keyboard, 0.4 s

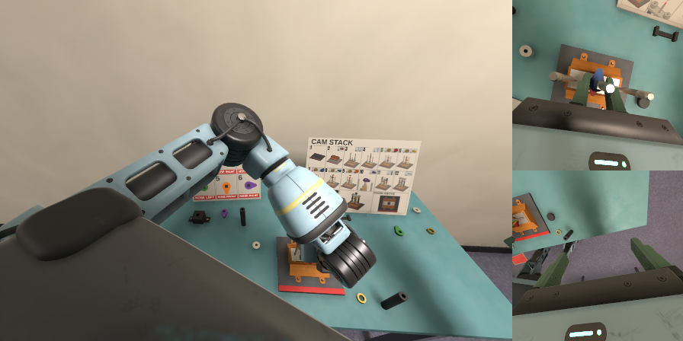R 503 281 137, -1 100 1, 100 1 -5, 109. L 167 501 237, 2 86 50, 100 0 -4, 26. Base. Camera 597, 0 65 76, 100 0 0

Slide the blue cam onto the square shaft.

R> d17 f4 w21 i3 e1 x5 L> r5 s2 z13
